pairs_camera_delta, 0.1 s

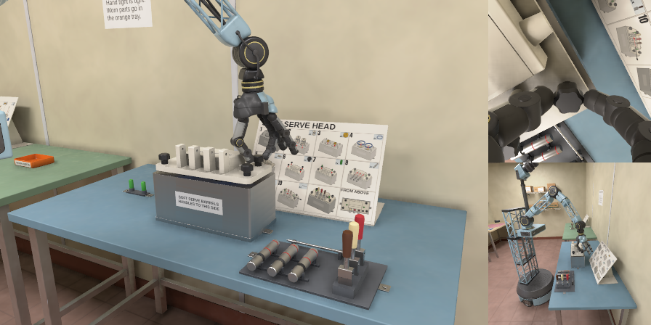R 39 -24 1137, 9 95 29, 88 -21 42, 28, tips 0 -28 175, 30 103 173, 0 24 178, -30 102 174. Base. Camera 486, -3 -96 -26

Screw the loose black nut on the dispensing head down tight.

position x=-1 y=-24 z=-3 rotation rx=+0.1 ry=-0.9 rz=-0.5 grip=+21 thumb thumb_x=+0 thumb_y=-11 thumb_z=+0 index index_x=+0 index_y=+13 index_z=-9 middle middle_x=+0 middle_y=+12 middle_z=+0 ring ring_x=+0 ring_y=+15 ring_z=-10
